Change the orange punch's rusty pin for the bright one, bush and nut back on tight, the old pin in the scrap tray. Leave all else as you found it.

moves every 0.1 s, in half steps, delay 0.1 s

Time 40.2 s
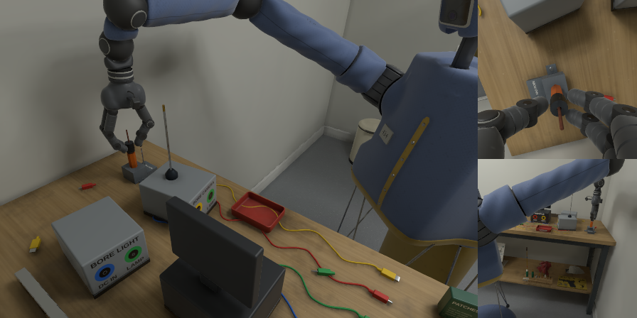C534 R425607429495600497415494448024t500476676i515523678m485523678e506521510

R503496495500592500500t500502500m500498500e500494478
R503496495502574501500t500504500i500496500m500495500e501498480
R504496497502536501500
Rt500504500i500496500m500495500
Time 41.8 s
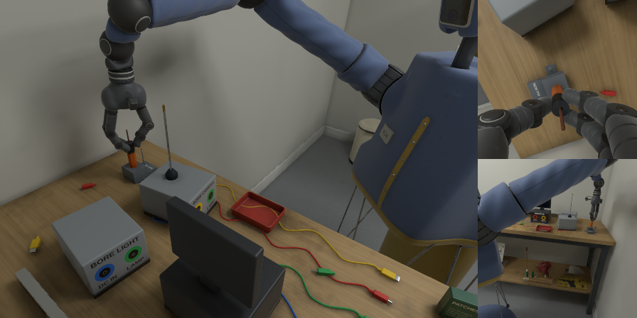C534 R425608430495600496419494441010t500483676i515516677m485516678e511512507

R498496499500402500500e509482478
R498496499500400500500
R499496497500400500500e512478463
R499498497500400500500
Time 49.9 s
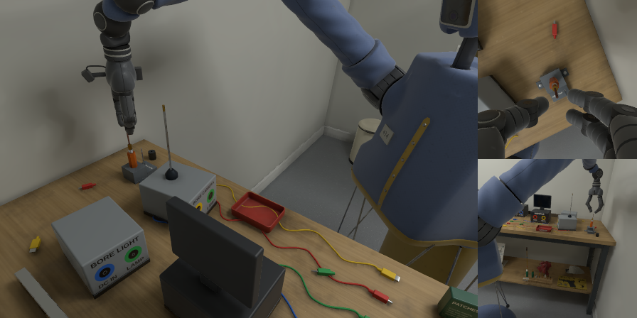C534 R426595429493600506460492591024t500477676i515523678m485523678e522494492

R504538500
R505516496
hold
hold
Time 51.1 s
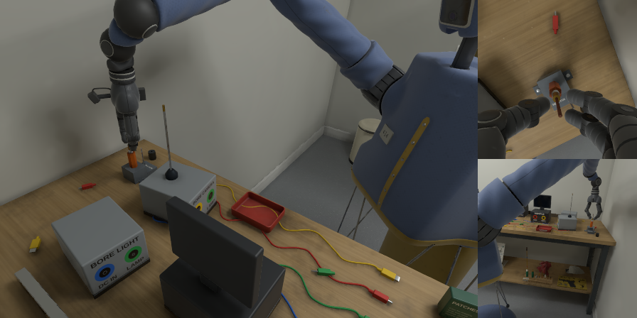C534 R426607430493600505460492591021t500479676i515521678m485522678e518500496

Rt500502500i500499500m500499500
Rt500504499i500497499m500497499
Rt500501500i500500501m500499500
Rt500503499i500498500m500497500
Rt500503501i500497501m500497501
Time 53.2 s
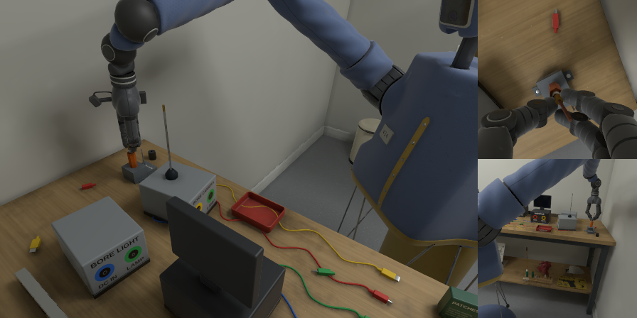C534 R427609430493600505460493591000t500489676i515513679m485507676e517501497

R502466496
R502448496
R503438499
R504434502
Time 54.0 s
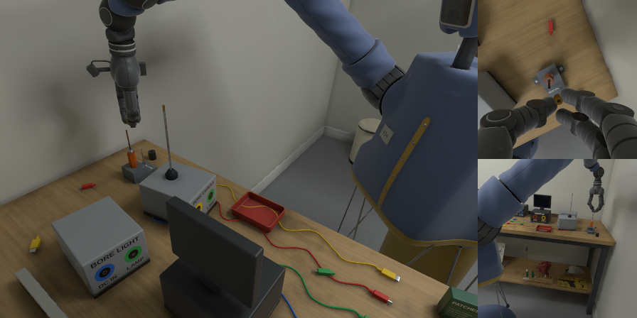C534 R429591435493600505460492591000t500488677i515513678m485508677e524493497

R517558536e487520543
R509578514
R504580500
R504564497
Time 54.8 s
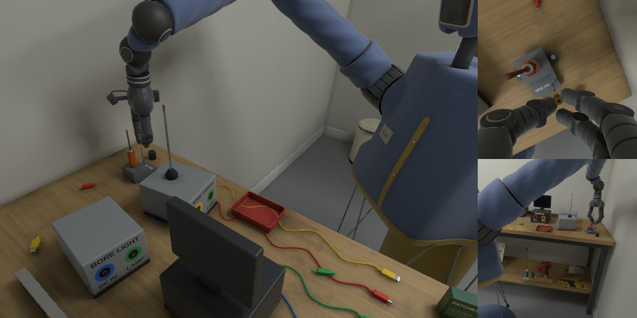C534 R432612443493600505460492591000t500488677i515513678m485508677e519500510

hold
hold
hold
R502498496502500501500
R499500493505500503500
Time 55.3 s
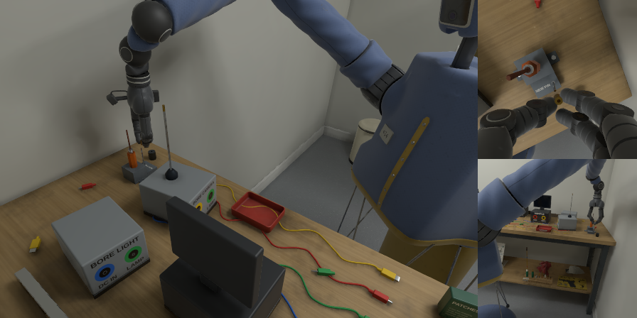C534 R432612443493600505460492591000t500488677i515513678m485508677e519500510

R498504490508500502500
R497504489510500503500
R496506494
R501506498
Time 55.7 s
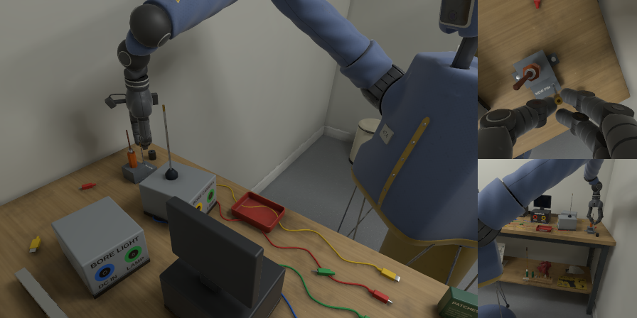C534 R431614441491599510460487591000t500488677i515513678m485508677e519500504

R502508501
R503508499
R504508497
R504508497
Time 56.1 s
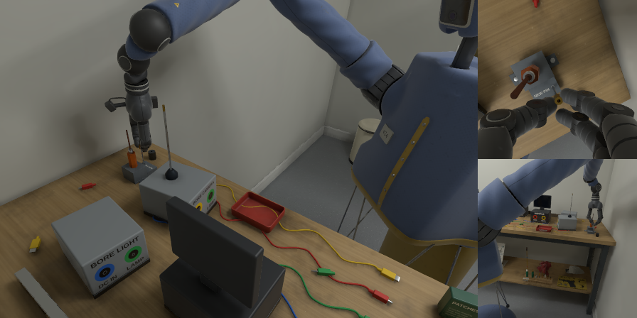C534 R430616441491599511460487591000t500488677i515513678m485508677e518501504

R503508499
R501508498
R501508498
R503508499e487518503
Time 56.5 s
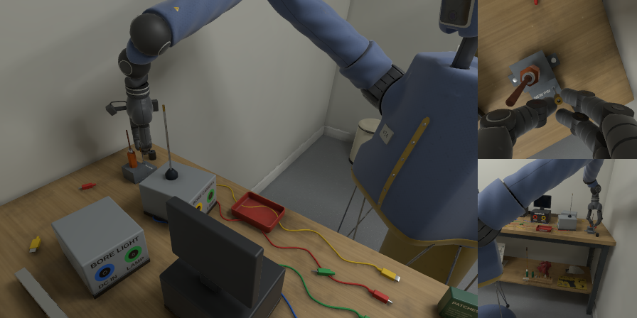C534 R430618441491599511460486591000t500488677i515513678m485508677e517502504

R503508499e485524508
R503508499e482526509
R504510497e484524505
R502510496e488518501
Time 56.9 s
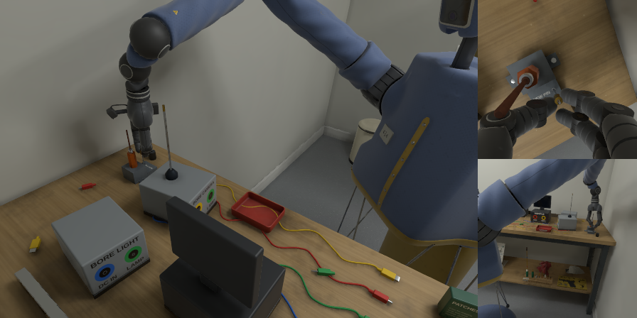C534 R430621441491599511460487591000t500488677i515513678m485508677e515505506

R502508496
R503506499
R503508499
R503508499
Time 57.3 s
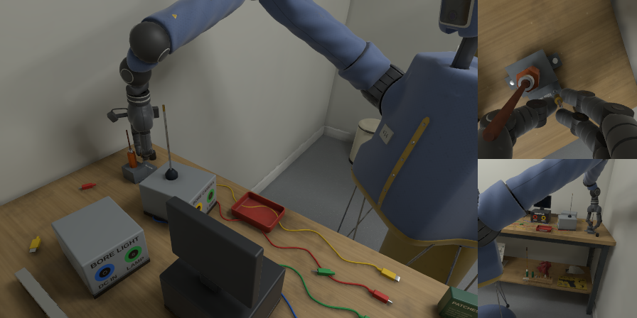C534 R430623441491599511460486591000t500488677i515513678m485508677e514507507

R504508497
R504508497
R503506499t500501500i500498499
Rt500499500i500499500
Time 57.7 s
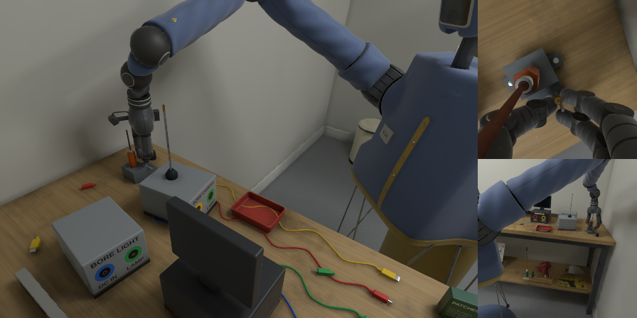C534 R431626441491599511460486591000t500488677i515513678m485508677e513509507

R501498498t500498500i500502500m500502500
Rt500497500i500503500m500503500
Rt500497500i500504500m500505500
Rt500495500i500505500m500506501
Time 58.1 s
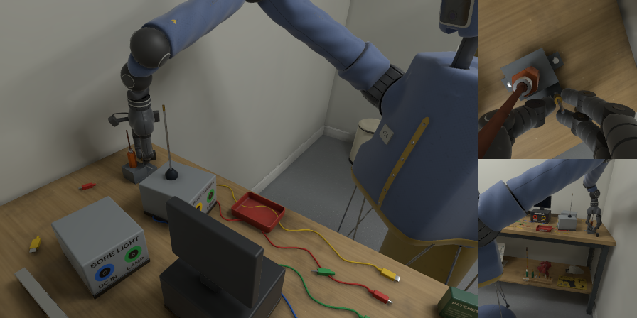C534 R430626441491599511460486591004t500486677i515515679m485510677e513509507

Ri500502500m500506501
hold
hold
hold
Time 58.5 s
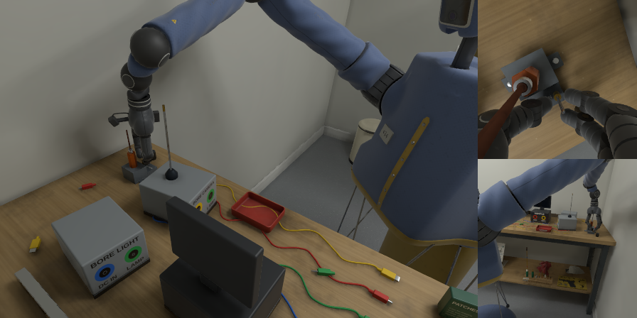C534 R430626441491599511460486591014t500481677i515518679m485516678e513509507

Rm500501500
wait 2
R503484499t500499500i500501500m500501500
R503466499
R504440497
R504420497502500501500
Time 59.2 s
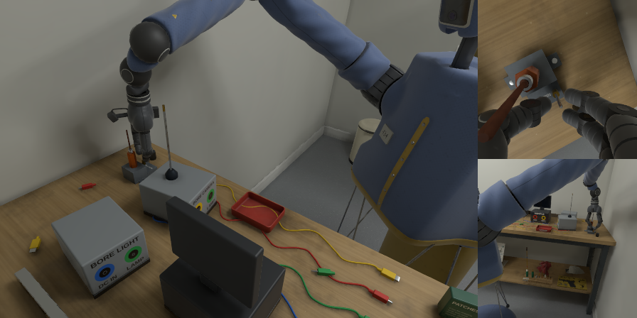C534 R430622441491599511460487591016t500480677i515518679m485518678e514507507

R501404498504500500500
R502398496506502496500
R501396494507502495500e528458436
R498402490507500495500e539448412
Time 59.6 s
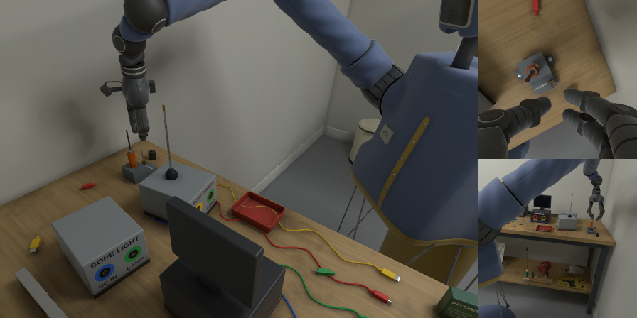C534 R431601441492599513461485591016t500480677i515519679m485518678e520498502

R491432466507500495500e524472388
R483466442509502496500e499510376
R480494443e494520389
R485502459505500498500e503512420
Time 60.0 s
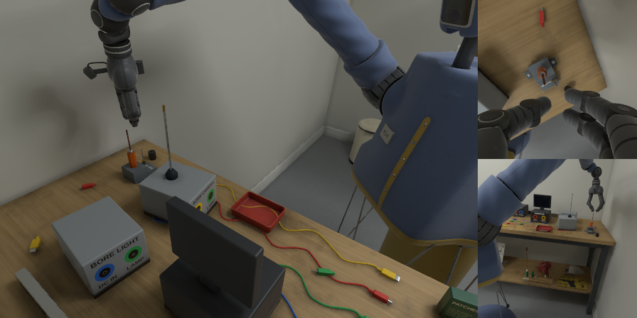C534 R428589433496598518460482590016t500480677i515519679m485518678e525492481

R498498483e501508458
Re498506486
hold
hold
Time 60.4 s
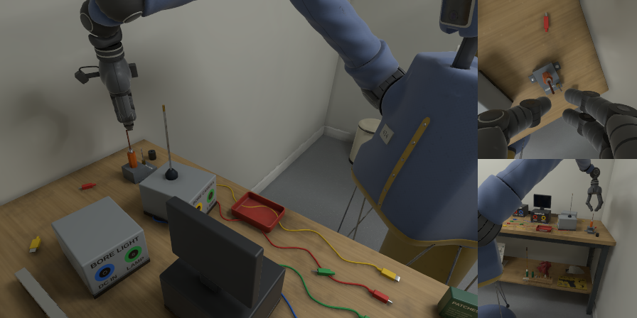C534 R427590430496598520460481590016t500480677i515519679m485518678e526492471

hold
hold
R502506496t500501500i500498500m500499500
R502516496i500498499
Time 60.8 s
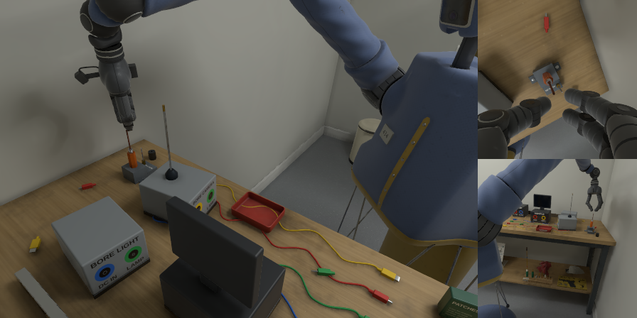C534 R426590429496598520460481590016t500480677i515519679m485518678e526492471

R502530496t500504499i500496499m500497499
R504536497t500501500i500499500m500499500
R504532497t500501500i500499500m500499500
R504520497
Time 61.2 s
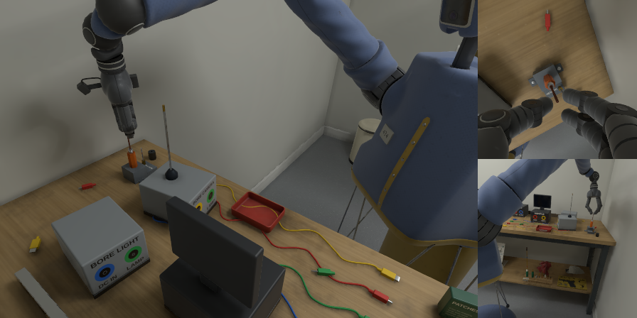C534 R426597429497598520460480590012t500482677i515516678m485516678e524495473

R504508497
hold
R503498499
Rt500505500i500496500m500496500
Ri500495500m500495500
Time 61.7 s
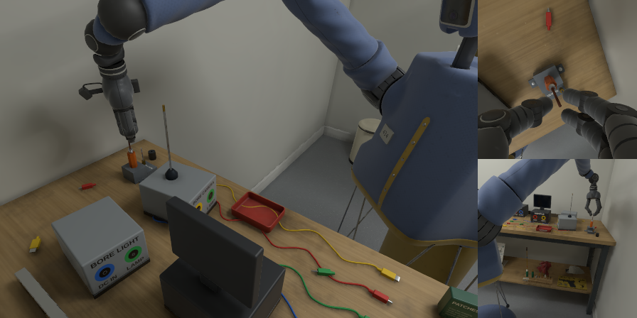C534 R426599429496598520460480590012t500482677i515516678m485516678e523496474

Rt500505500i500495500m500495500
Rt500505500i500495500m500495500
Rt500505500i500495500m500495500
Rt500502499i500498499m500498499
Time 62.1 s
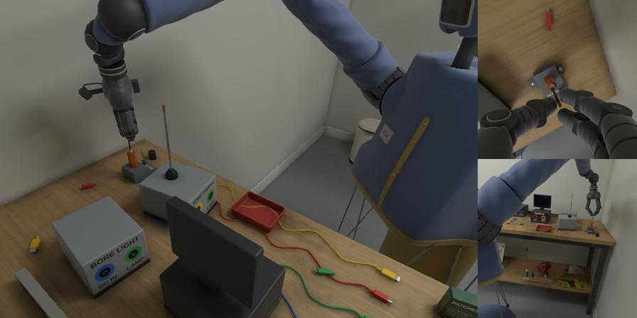C534 R426599429496598520460481590000t500489677i515510678m485510678e523496474

Rt500505498i500496498m500496498
Rt500506497i500495498m500496498
Rt500505498
R503494499
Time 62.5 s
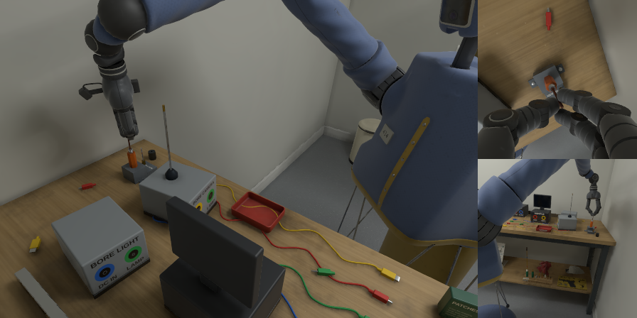C534 R426599429496598520460481590000t500492676i515509678m485507677e523496474

R503484499
R506470496500502500500
R529460497501516498500
R555460497503534495500e521482477
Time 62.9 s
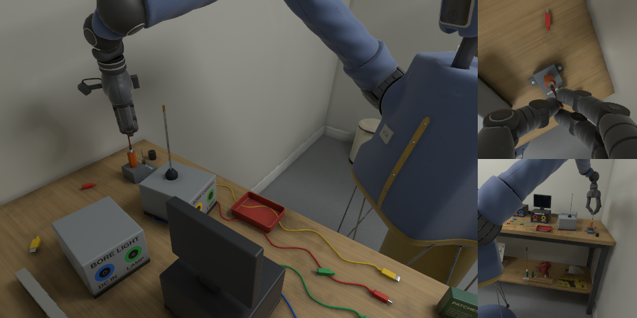C534 R427595429497598520462481591000t500492676i515508678m485506677e524495473

R580476498505550491500e531474471
R598492498505562489500e527476478
R603500501506566488500e523478494
R605502502506568488500e520478508
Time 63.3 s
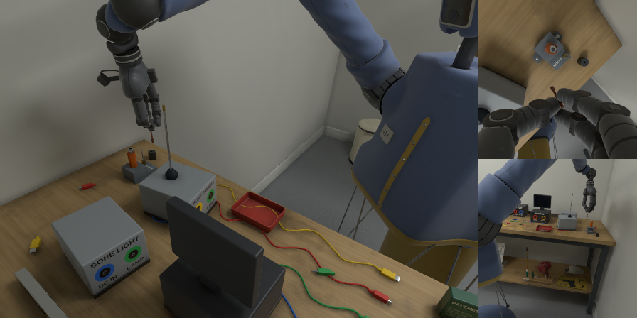C534 R445592429511597521498479598000t500492676i515508678m485506677e530488471

R605502502505568487500e515480528
R606502500505568487500e511482548
R603502492503568486500e496494570
R597502482501566485500
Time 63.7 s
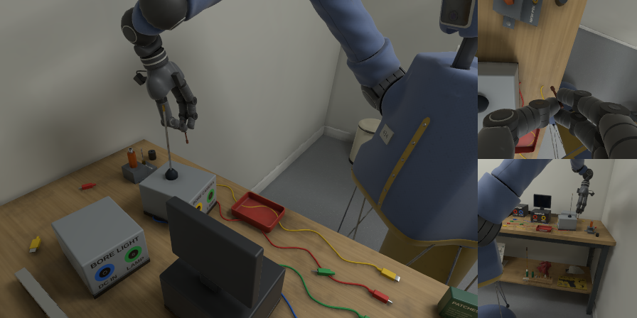C534 R468592429528595514544474586000t500492676i515508678m485506677e535482480

R584502471500562487500
R577500461497560487500
R570498451495558488500
R565498444492558489500
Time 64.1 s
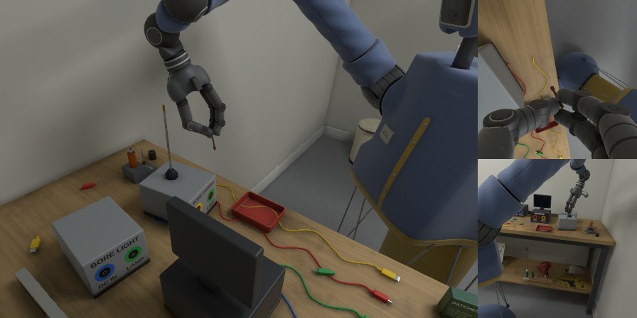C534 R485593422539592498575469559000t500492676i515508678m485506677e528489504

R560498441491556491500
R556496439491554491500
R558496435491554491500
R560496436491556491500e466598575
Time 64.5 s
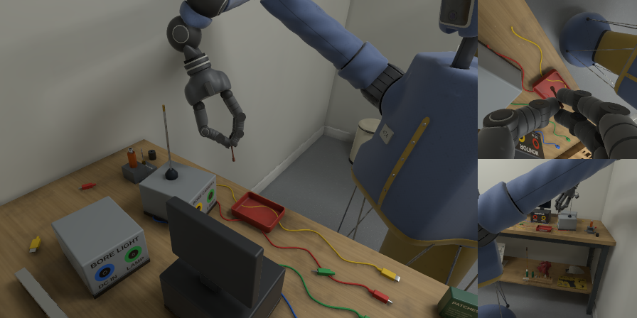C534 R498592409539589478591467526000t500492676i515508678m485506677e517508527

R563496434489558490500e471594566
R563500434488558492500e475588552
R561520435488556492500e475586539
R555544441488550492500e475582523
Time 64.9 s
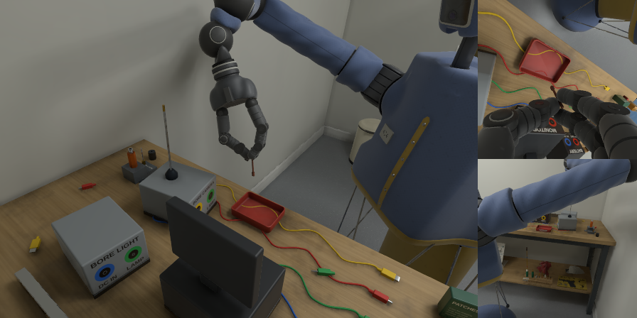C534 R510593395530586458592462489000t500492676i515508678m485506677e511526539

R535566462492532494500
R515576483
R507566495e480564508
R504542497498502499500e486550509
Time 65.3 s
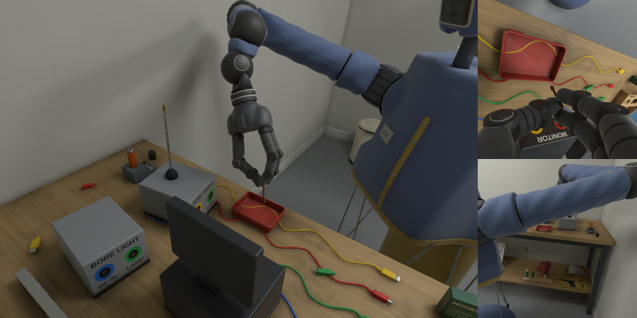C534 R516607388524583450587458473000t500492676i515508678m485506677e506540541

R503520499
hold
hold
hold
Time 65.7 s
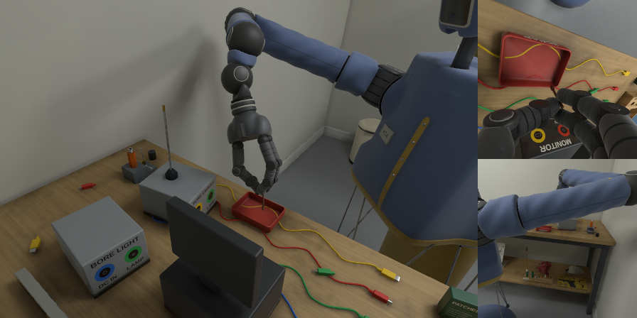C534 R516611388524582449587458473000t500492676i515508678m485506677e504546541

R502512501
R501528503i500495498
R502540501
R502546501
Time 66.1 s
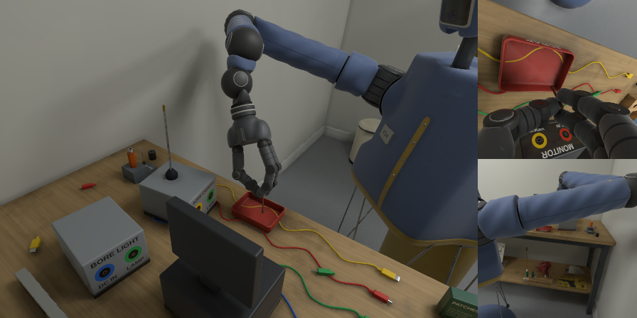C534 R516615388524582449587458473000t500492676i515508678m485506677e504548541

R503538504
R500526509
R498518517
R498516521
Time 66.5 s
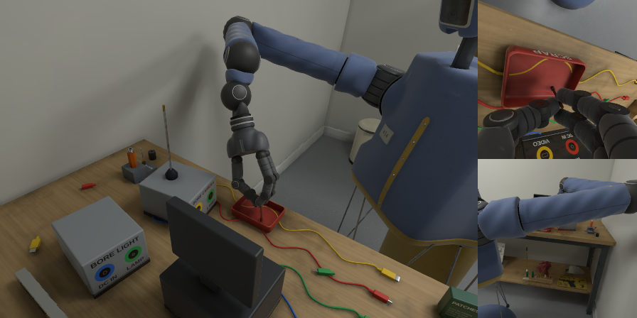C534 R515623390524582449587458473000t500492676i515508678m485506677e503553543

R499518520
R500516513i500498499
R499508506t500499499i500502500m500502500
Rt500492501i500508501m500508501e503498504
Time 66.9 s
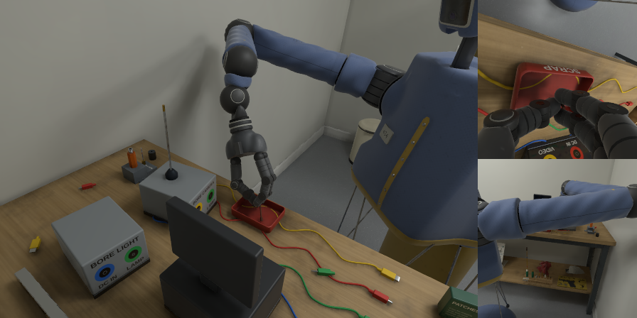C534 R515627394524582449587458473000t500493675i515505677m485506677e504556547

Rt500488501i500512501m500511501
Rt500489501i500511501m500510501
R503498499
hold
